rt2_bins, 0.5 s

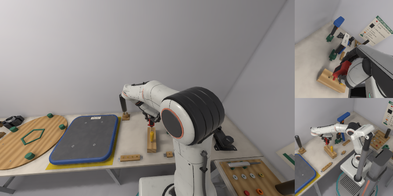R 507 85 982, -2 0 -100, -10 -99 0, 35, tips 20 38 176, 33 94 178, 9 95 178, -15 61 79, -31 60 72. Base. Camera 27 151 1565, 78 -5 -62, -7 -100 0

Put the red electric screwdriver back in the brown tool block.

0 128 128 94 128 128 128 217 128 128 128 128 128 128 128 128 128 128 128 128 128 128 128 128 128 128
